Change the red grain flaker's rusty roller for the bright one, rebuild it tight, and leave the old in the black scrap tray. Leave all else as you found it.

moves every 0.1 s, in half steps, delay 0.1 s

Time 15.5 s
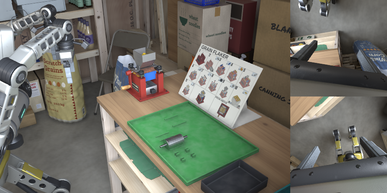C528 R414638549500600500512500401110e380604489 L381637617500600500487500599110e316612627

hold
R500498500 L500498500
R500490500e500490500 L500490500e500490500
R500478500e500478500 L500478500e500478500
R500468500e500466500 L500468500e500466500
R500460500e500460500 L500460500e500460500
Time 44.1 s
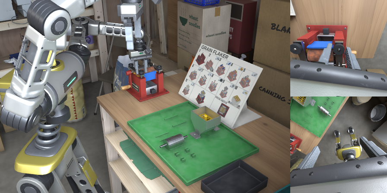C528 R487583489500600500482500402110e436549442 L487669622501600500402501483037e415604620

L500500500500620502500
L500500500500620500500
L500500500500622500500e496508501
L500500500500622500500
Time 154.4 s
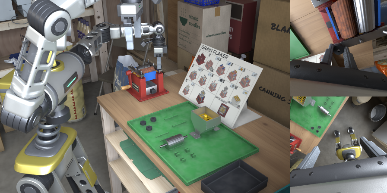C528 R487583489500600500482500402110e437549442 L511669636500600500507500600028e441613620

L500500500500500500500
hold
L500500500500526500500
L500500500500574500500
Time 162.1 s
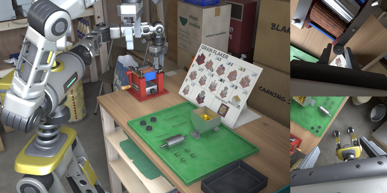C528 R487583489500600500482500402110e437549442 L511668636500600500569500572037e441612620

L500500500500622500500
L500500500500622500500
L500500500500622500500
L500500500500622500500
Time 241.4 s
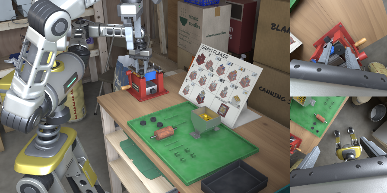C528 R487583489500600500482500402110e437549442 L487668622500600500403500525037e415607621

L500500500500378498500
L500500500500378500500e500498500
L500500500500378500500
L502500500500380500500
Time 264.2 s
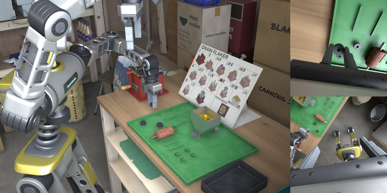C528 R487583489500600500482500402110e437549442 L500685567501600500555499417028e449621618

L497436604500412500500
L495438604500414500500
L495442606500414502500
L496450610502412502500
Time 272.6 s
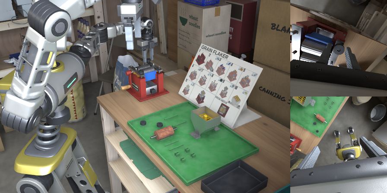C528 R487583489500600500482500402110e436550442 L497669662500600500572500570037e437613621

L500498500500378500500
L500500500500378500500
L500500500500386500500
L500500500500428500500
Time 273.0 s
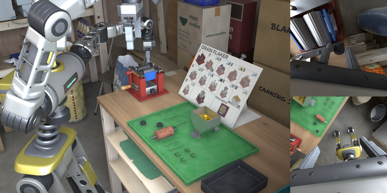C528 R487583489500600500482500402110e436550442 L497668662500600500490500600037e437613621

hold
L500500500500496500500
hold
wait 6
L500500500500500500462
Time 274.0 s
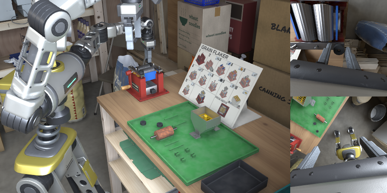C528 R487583489500600500482500402110e436550442 L497668662500600500469500595037e437613621

hold
hold
hold
L500500500498528500500
L500500500498574500500
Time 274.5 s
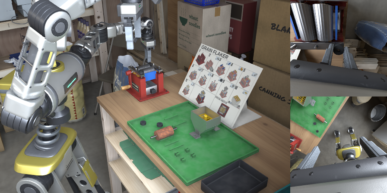C528 R487583489500600500482500402110e436550442 L496668662500600501469499595027e437613621

L500500498500608500500
L500500498500620500500
L500500498498622500500
L500500498500622500500
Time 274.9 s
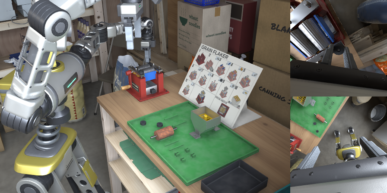C528 R487583489500600500482500402110e436550442 L496668662500600500537500593027e437613621

L500500498500622500500
L500500498500622502500
L500500498500622500500
L500500498500622500500
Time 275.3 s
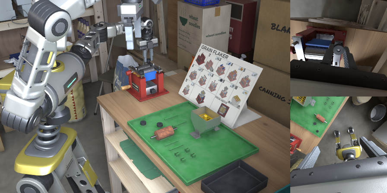C528 R487583489500600500482500402110e436550442 L497668662500600501596500529027e437612621

L500500498500622502500
L500500498500622502500
L500500498500622502500
L500500498500622502500
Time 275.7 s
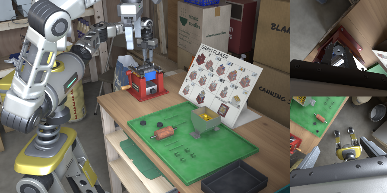C528 R487583489500600500482500402110e436550442 L497668662500600500583500444027e437612621

L500500498500622502500
L500500498500622502500
L500500498500622500500e500504502
L500500498500622500500
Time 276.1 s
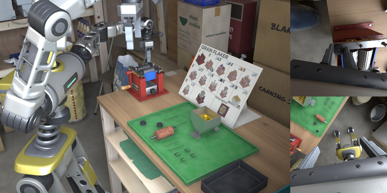C528 R487583489500600500482500402110e436550442 L497668662500600500507500400027e437612621

L500500498500622500500
L500500498500622500500
L500500500500622500500
L500500500500622500500
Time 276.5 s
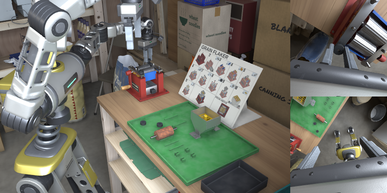C528 R487583489500600500482500402110e437550442 L497669662500600500427500432027e437613621

L500500500500622500500
L500502500500622500500
L500502498500622500500
L500502500500622500500
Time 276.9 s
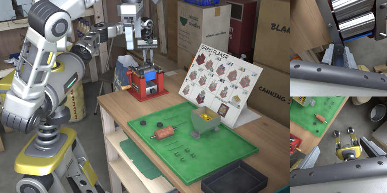C528 R487583489500600500482500402110e437550442 L497669662500600500401500515027e437613621

L500500500500596500500
L500500500500548500500
hold
hold
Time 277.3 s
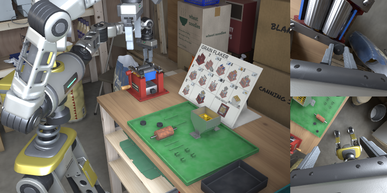C528 R487583489500600500482500402110e437550442 L497669662500600500431500572027e437612621

L500500500500500500510
hold
hold
hold
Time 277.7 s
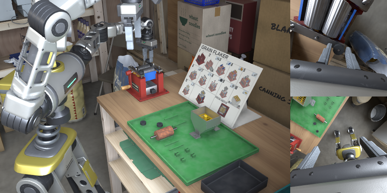C528 R487583489500600500482500402110e437550442 L496669662500600500431500573037e437612621

L500500500500490500500
L500500500500450500500
L500500500500406500500
L500500500500382500500
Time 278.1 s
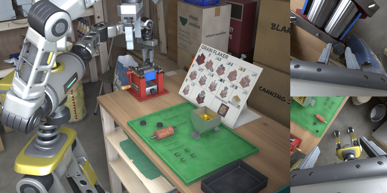C528 R487583489500600500482500402110e437550442 L497669662500600500416500554037e437612621

L500500500500378500500
L500500500500378500500
L500500500500378500500
L500500500500378500500
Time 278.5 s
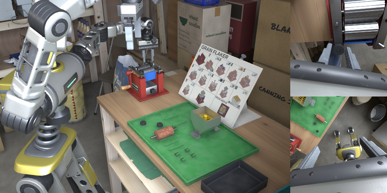C528 R487583489500600500482500402110e437550442 L497669662500600500405500468037e438612621

L500500500500378500500
L500500500500378500500
L500500500502380500500
L500500500502380500500
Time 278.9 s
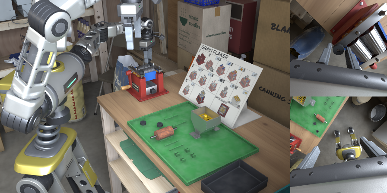C528 R487583489500600500482500402110e437550442 L497669662500600500466500406037e438612621

L500500500500378500500
L500500500500378500500
L500500500500378500500
L500500500500378500500e498504500
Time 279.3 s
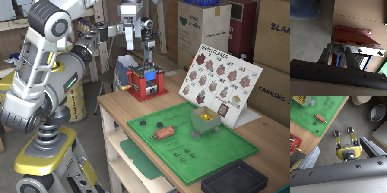C528 R487583489500600500482500402110e437550442 L497669662500600500552500415037e438611621

L500500500500378500500
L500500500500378500500
L498500500500378500500
L500500500500378500500
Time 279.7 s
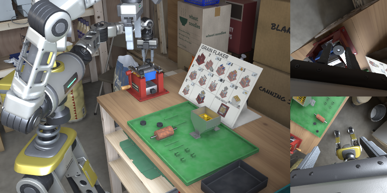C528 R487583489500600500482500402110e437550442 L496669662500600500599500488037e438612621

L500500500500378500500
L500500500500378500500
L500500500500380500500
L500500500500380500500
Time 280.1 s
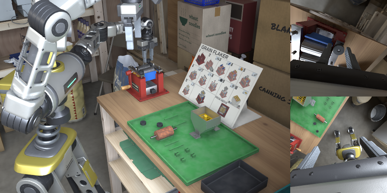C528 R487583489500600500482500402110e437550442 L496669662500600500571500570037e437611621

L500500500500378500500
L500500500500378500500
L500500500500386500500e500506502
L500500500500428500500
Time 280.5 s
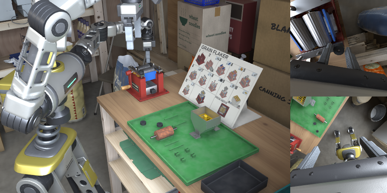C528 R487583489500600500482500402110e437550442 L496669662500600500491500600037e437611621

L502500500500474500500
hold
L500500500500500500500
hold
L498500500500500500463
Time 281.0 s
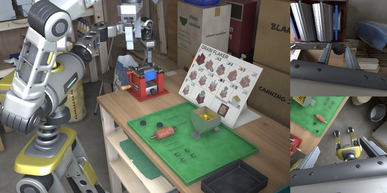C528 R487583489500600500482500402110e437550442 L497669662500600500470500595037e437612621

hold
hold
hold
L500500498500508500500
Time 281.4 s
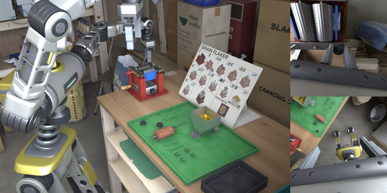C528 R487583489500600500482500402110e437550442 L497669662500600500470500595027e437612621

L500500498500550500500
L500500498500596500500
L500500498500618500500
L500500498500622500500
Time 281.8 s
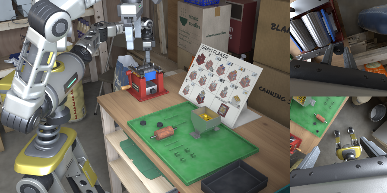C528 R487583489500600500482500402110e437550442 L497669662500600500515500599027e437612621

L500500498500622500500
L500500498500624500500
L500500498500624500500
L500500498500624500500
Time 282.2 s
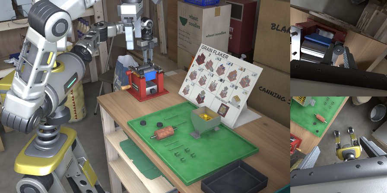C528 R487583489500600500482500402110e436550442 L497669662500600500587500550027e437611621

L500500498500622500500
L500500498500622500500
L500500498500624500500
L500500498500624500500
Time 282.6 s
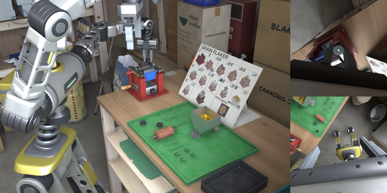C528 R487583489500600500482500402110e437550442 L497669662500600500593500464027e437611621

L500500498500624500500
L500500498500624500500
L500500498500624500500e498506502
L500500498500622500500
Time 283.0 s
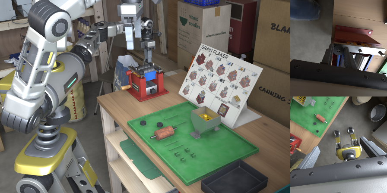C528 R487583489500600500482500402110e437550442 L497669662500600500530500405027e437611621

L500500498500622500500
L500500498500624500500
L500500498500624500500
L500500498500624500500
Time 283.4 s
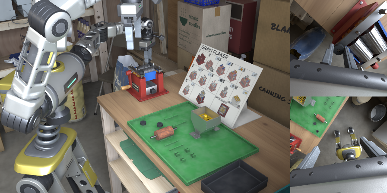C528 R487583489500600500482500402110e437550442 L497669662500600500444500417027e437612621

L500500498500622500500
L500500498500622500500
L500500498500624500500
L500500498500624500500
